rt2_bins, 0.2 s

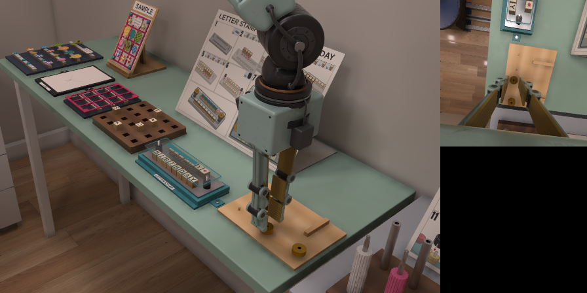R 807 -486 55, 0 0 -100, 100 0 0, 32. Camera 269 -940 615, 57 64 -52, 76 -65 4

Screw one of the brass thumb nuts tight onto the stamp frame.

0 128 128 119 128 128 128 209
